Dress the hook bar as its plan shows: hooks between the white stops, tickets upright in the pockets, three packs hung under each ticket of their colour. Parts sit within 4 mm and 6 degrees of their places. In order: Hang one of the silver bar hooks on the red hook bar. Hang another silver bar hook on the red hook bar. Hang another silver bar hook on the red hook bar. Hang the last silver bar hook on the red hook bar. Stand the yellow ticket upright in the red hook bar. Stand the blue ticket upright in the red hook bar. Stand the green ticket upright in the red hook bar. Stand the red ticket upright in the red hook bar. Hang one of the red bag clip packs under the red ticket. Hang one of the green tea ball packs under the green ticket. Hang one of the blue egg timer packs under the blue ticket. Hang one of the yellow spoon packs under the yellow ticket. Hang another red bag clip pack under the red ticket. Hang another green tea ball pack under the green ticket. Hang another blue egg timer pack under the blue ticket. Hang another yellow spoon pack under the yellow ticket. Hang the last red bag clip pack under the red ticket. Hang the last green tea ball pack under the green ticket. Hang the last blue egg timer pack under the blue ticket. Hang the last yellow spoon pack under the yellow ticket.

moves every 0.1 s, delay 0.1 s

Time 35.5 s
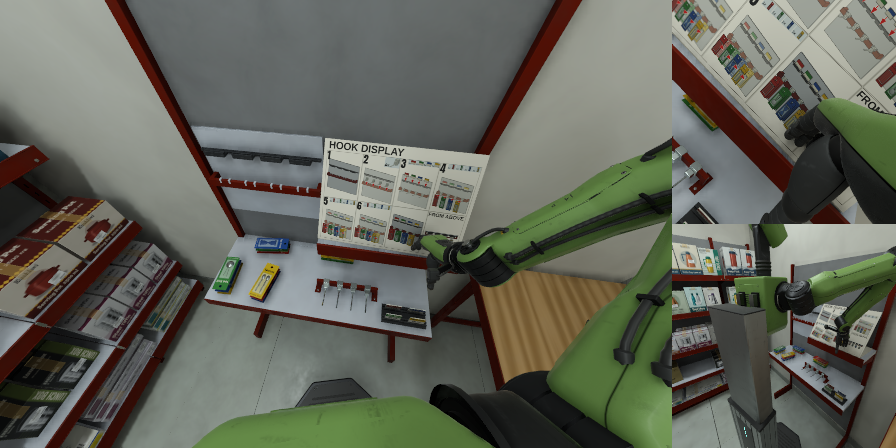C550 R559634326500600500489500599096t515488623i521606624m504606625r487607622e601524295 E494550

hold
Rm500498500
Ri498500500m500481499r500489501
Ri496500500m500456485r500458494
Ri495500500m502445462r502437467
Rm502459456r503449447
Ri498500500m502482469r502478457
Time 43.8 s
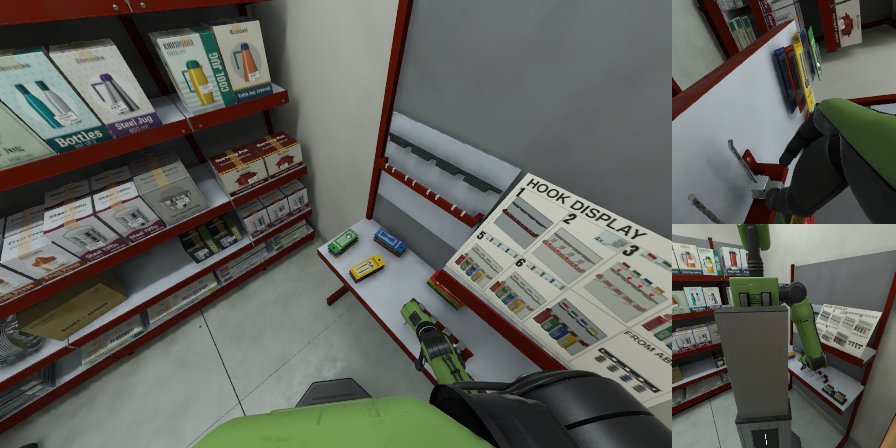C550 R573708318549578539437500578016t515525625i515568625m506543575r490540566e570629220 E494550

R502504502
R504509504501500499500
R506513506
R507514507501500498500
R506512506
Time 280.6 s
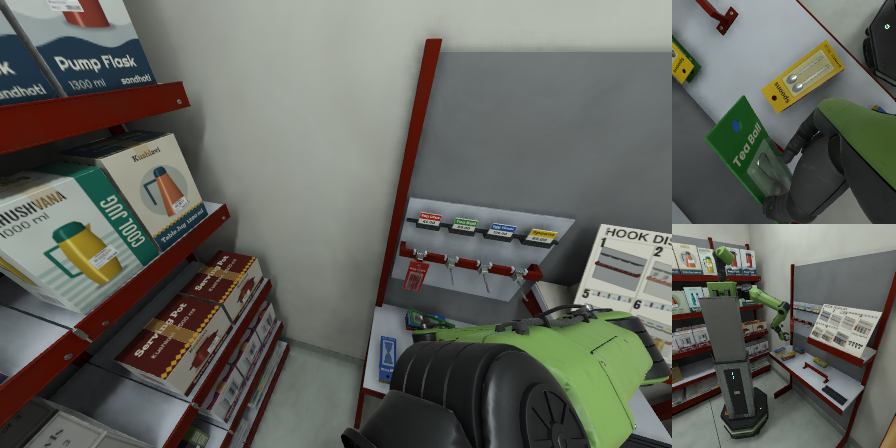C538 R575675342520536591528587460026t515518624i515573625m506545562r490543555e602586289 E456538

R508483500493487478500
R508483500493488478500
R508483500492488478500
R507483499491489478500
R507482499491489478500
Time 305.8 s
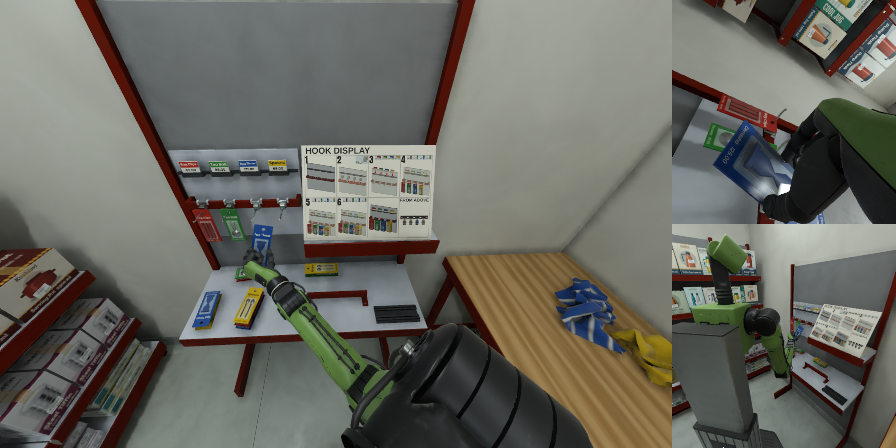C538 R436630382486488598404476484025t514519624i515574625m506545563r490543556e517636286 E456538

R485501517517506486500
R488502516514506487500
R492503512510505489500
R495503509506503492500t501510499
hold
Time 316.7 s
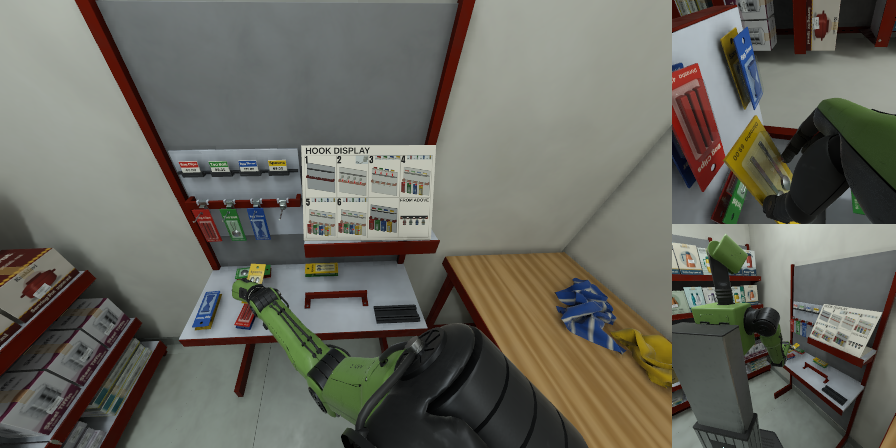C538 R424671378495552585400494497026t515518624i515573625m506545563r489543556e502632289 E456538

R523487513526496500500
R523485511526497500500
R523482510526497499500
R523481509526498499500
R524479508526499499500
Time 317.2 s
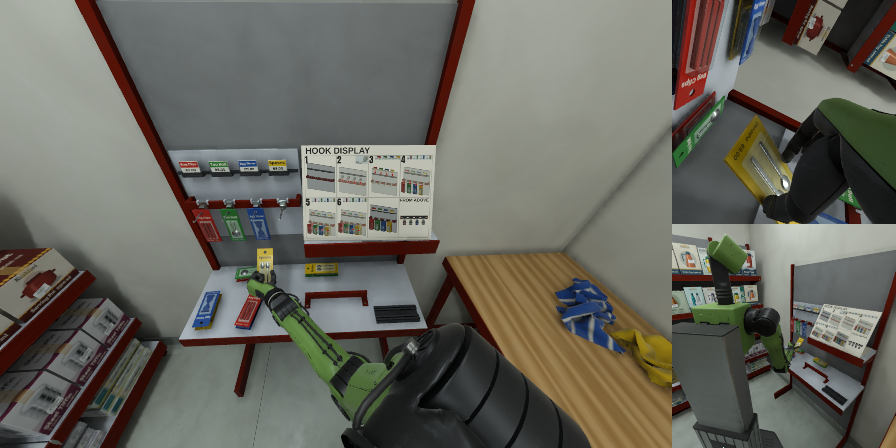C538 R436660385490507599401498490026t515518624i515573625m506545563r489543556e513635288 E456538

R523476507526499500500
R523473506525500500500
R522470506524500500500
R520468506523500500500
R517468507521501501500
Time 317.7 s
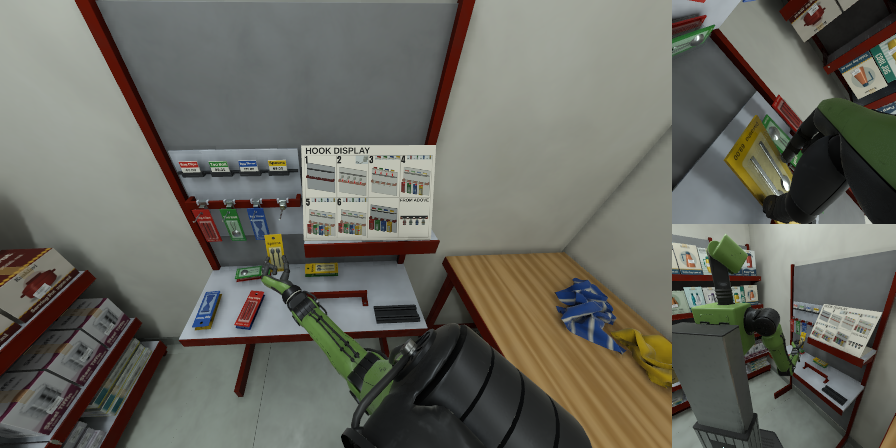C538 R448644388489463592401503489026t515518624i515573625m506545563r489543556e522635291 E456538

R513471508517501501500
R509476508512501501500
R506483507508501501500
R503489504505500500500
R501495502502500500500
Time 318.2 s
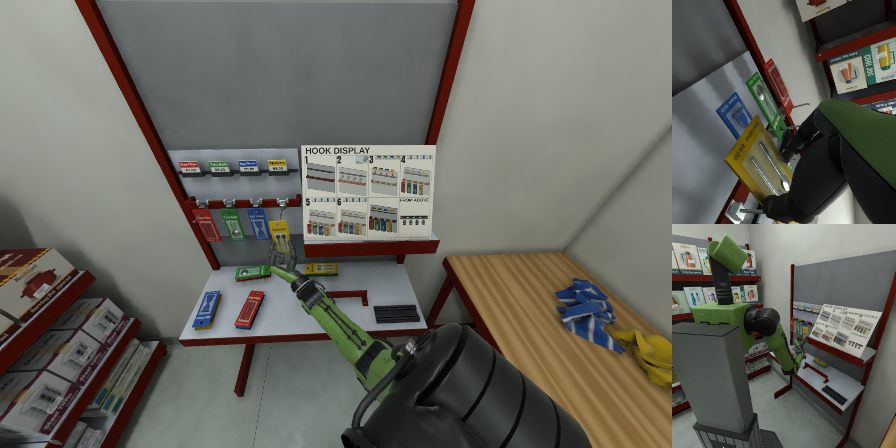C538 R453631391490445583400504491026t515518624i515573625m506545563r489543556e524633296 E456538

hold
hold
hold
R499501504500501500500
R498501509
R498501511500501501500
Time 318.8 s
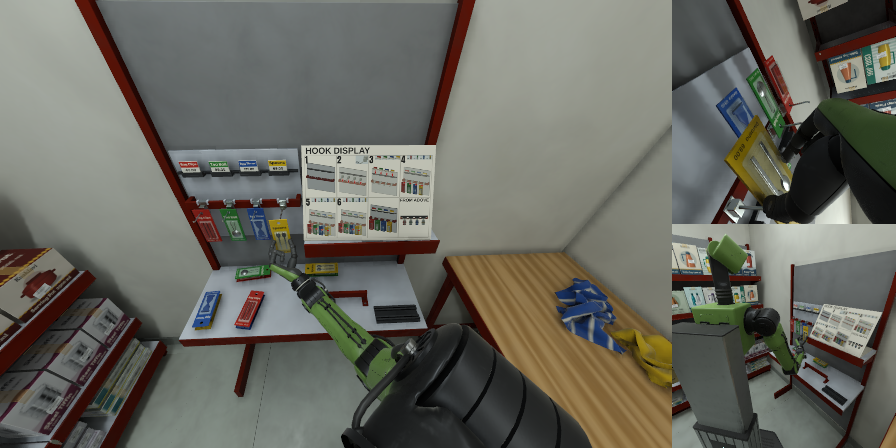C538 R453632392491444583400504492026t515518624i515573625m506545563r489543556e523633297 E456538

R498502512500501501500
R498501511
R498501510499501500500
R499501509499501500500
R499501510
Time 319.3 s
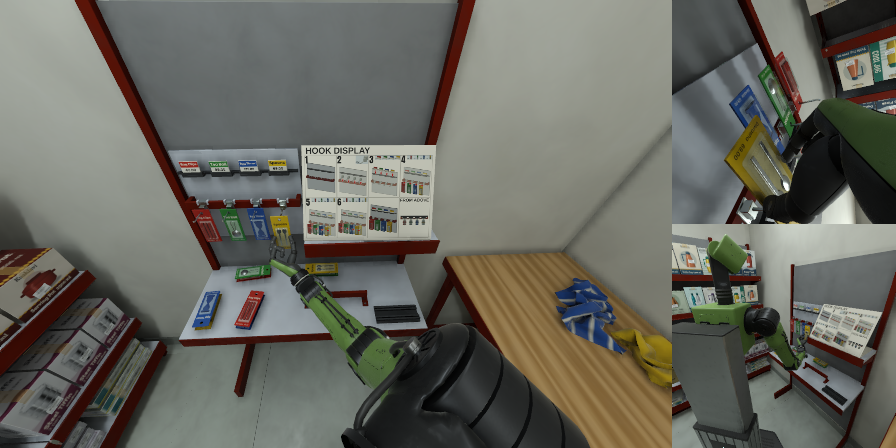C538 R452632398493445583400503494026t515518624i515573625m506545563r489543556e519630302 E456538

R499501511499501501500
R498500513498501501500
R498499514
R498499515498502501500
R498500514
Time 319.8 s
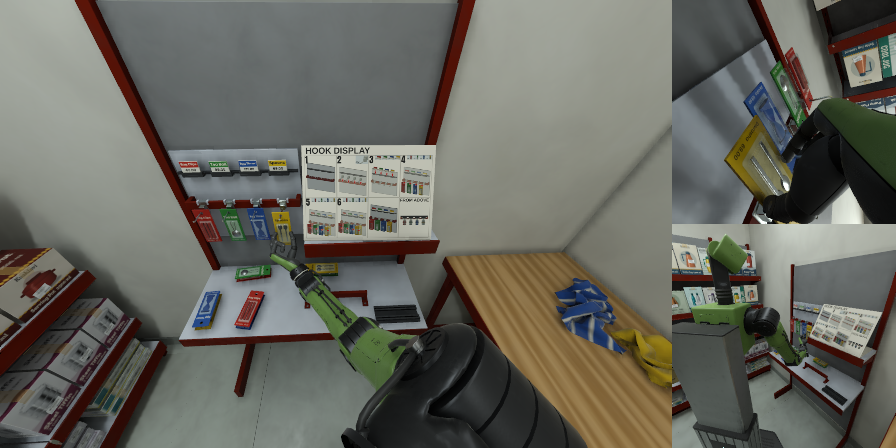C538 R452632404495446584400501495026t515518624i515573625m506545563r489543556e514626307 E456538

R498500511
R498500509499501500500
R498499508498501500500
hold
Rt499510498
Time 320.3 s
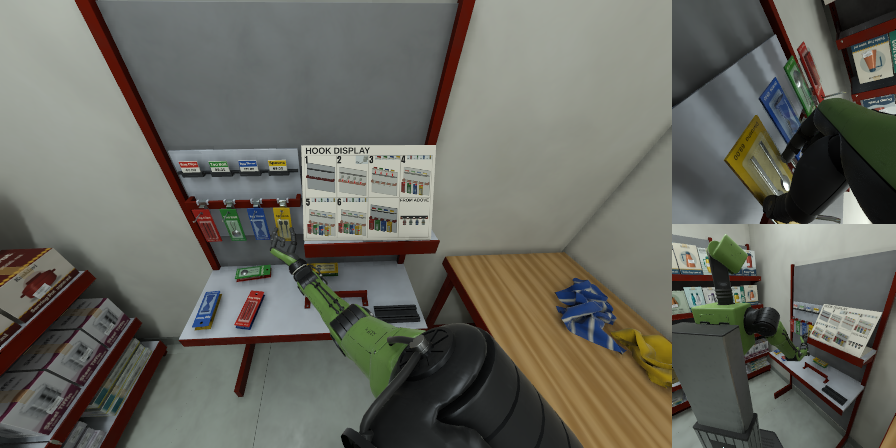C538 R451632410498449586400500498026t515518624i515573625m506545563r489543556e510622311 E456538

hold
hold
R500501500
hold
R500501500500500501500
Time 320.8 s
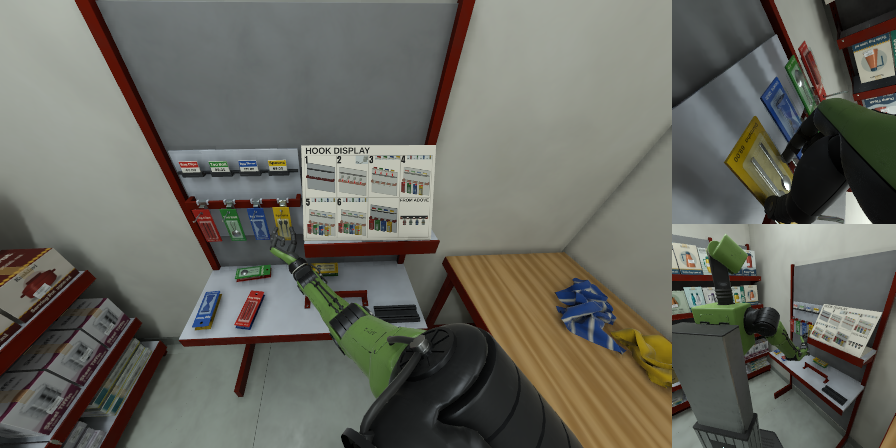C538 R451633410498449586400501498025t513519624i515573625m506545563r489543556e510622311 E456538

R500502500
hold
R500501499t501507499i501492499
Rt500502500i500497500
Rt500499500i500501500
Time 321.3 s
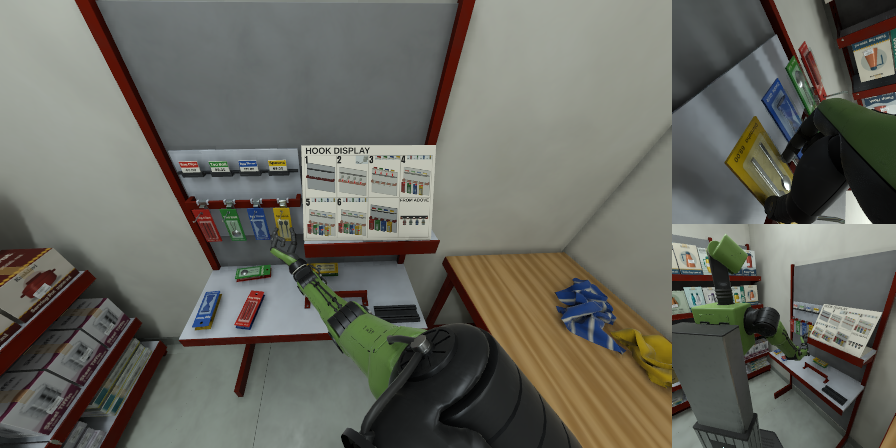C538 R451633410498449586400500498027t513518624i514574626m506545563r489543556e509622312 E456538

Rt500498500i500502500
Rt500497500i500504500
Rt500496500i500504500
R500500500i500504500m500499502r500499502
Rt501499500m500499506r500499505
Rt502500500m500498507r500499506
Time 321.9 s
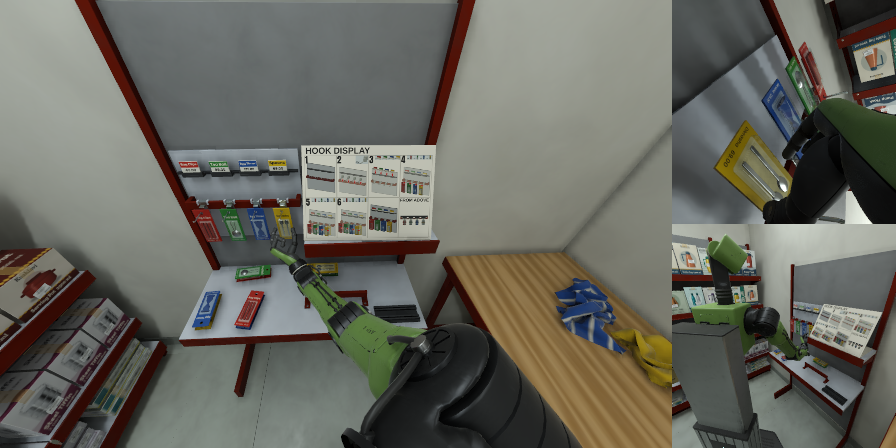C538 R451634410498449586400500498033t513514624i514579625m506544565r489542558e509622312 E456538

Rm500499507r501499505
R500500499t501496501i500504500m500500505r501499505
R500502496i500505500m500501504r501499504
R500505491500499499500t500496500r500499503
R500509485
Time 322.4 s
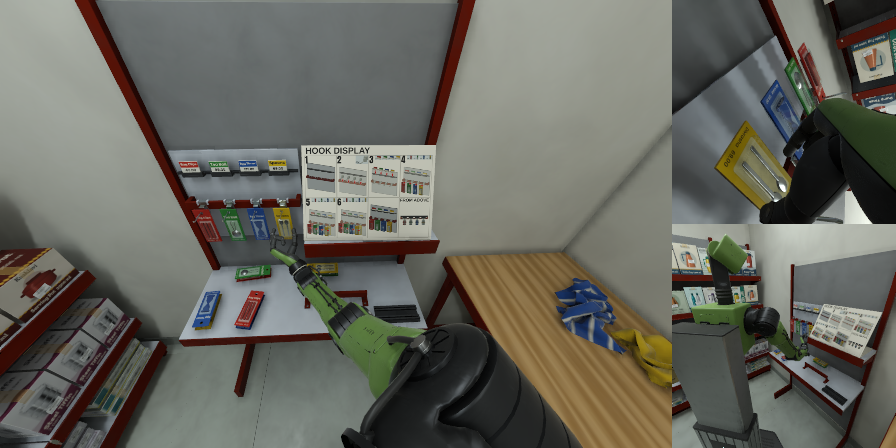C538 R451634408497449586400500497039t515510625i514584625m506543574r490540565e510623310 E456538

R500513480500498499500
R498518476498497500500
R494522474494497500500
R487525477489497500500
R482527482484497500500
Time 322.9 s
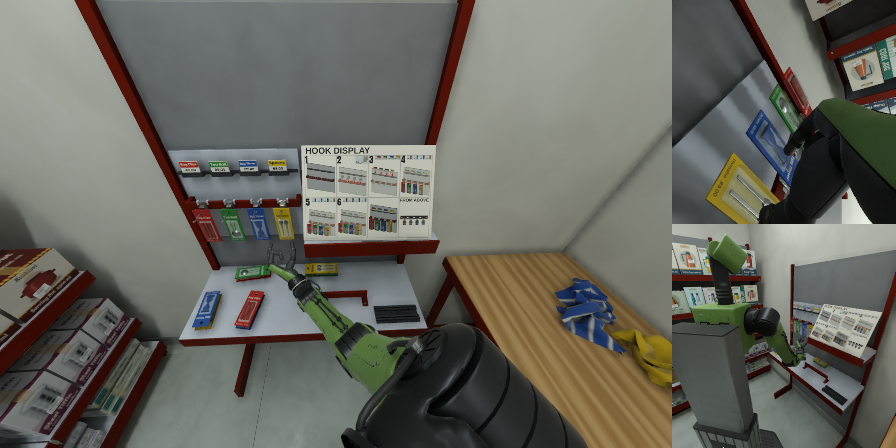C538 R448645397493457590400501493040t515509624i514584625m506544574r490540566e513630301 E456538

R479527487480497501500
R478527490478498501500
R477525491477499501500
R477525491476499501500
R477523489476500501500
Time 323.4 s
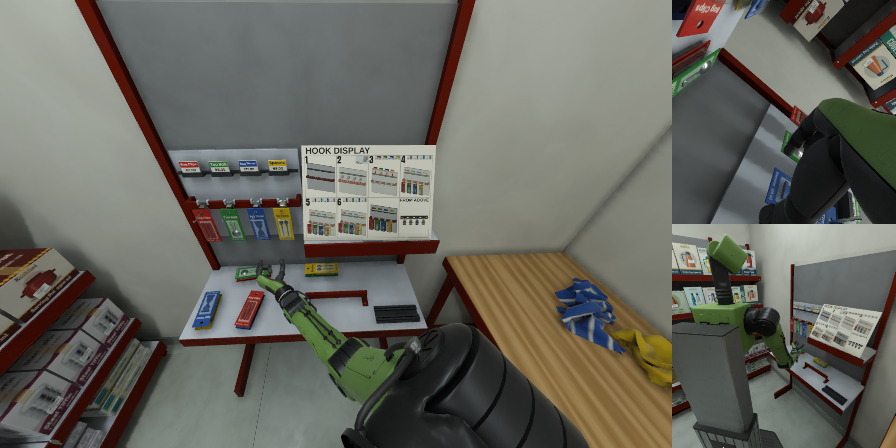C538 R437661392490495599401495490040t515509624i514584625m506544574r490540566e508631295 E456538

R477523487476500501500
R478522486476501500500
R479521484476501500500
R480519482476502500500
R480518480476502500500
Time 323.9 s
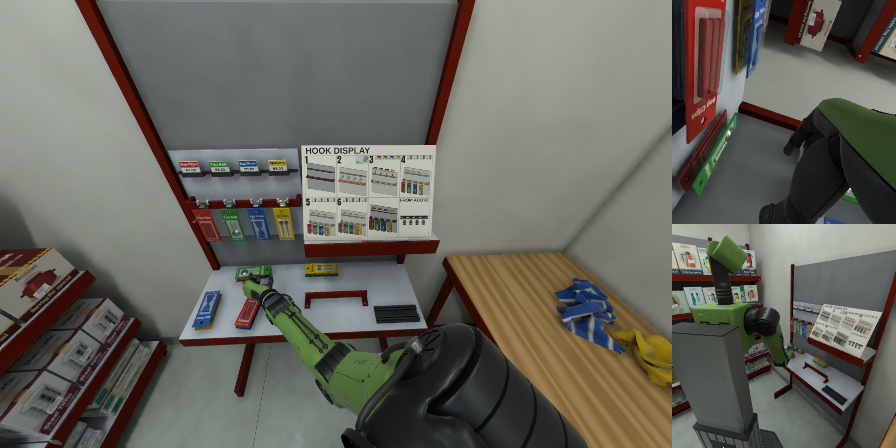C538 R425675383492542590401491496040t515509624i514584625m506544574r490540566e501630292 E456538

R481517478476503499500
R482516476477503499500
R484514476478503498500
R486513474478504498500
R489511476481504498500
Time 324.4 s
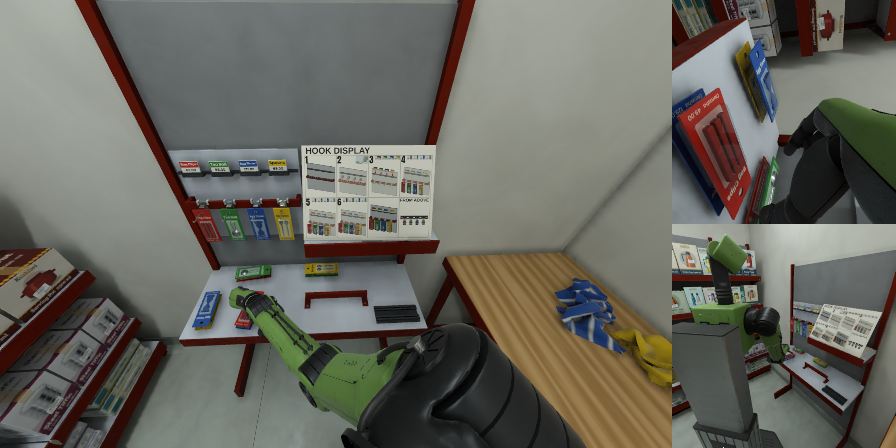C538 R417684370498573569400494504040t515509624i514584625m506544574r490540566e494628291 E456538

R492508479485503497500
R495507484489502497500
R497504489493502498500
R498502494496501499500
hold
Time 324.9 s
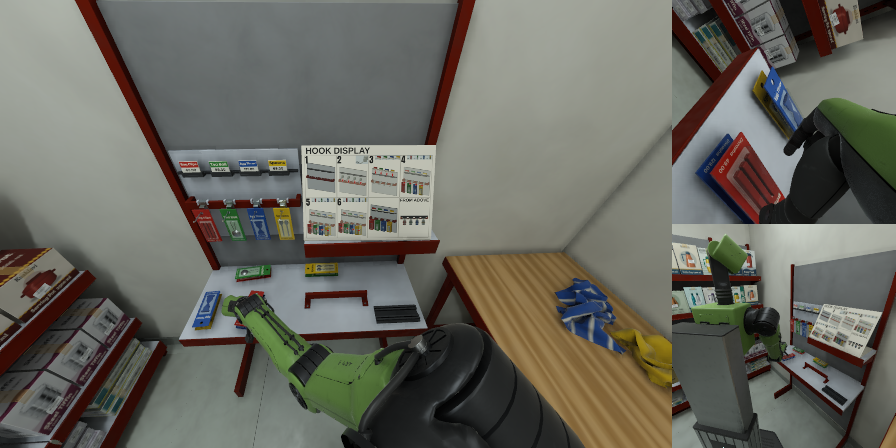C538 R415687362504584554400499509040t515509624i514584625m506544574r490540566e491627290 E456538

hold
hold
R500504503
R501509505
R501513508500501499500
R501514509
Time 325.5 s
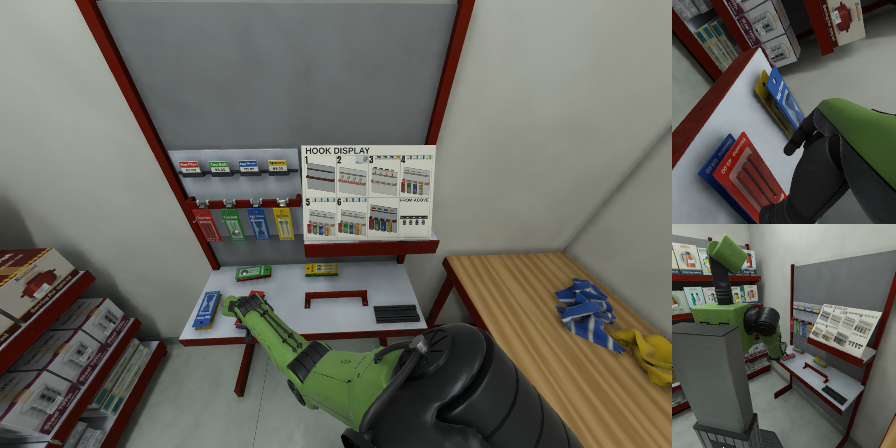C538 R415690364504584554400499509040t515509624i514584625m506544574r490540566e489625293 E456538

R500511508500501500500
R501509506500501500500
R501507505
R501505503
R500503501
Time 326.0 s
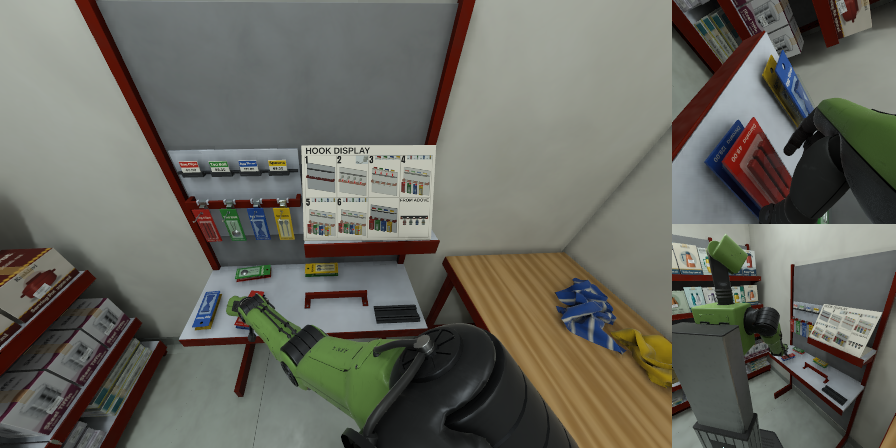C538 R416695367506584554401500511040t515509624i514584625m506544574r490540566e486620298 E456538

hold
R500500500
Rt500506500i500496500
hold
Rt500506500i500495500
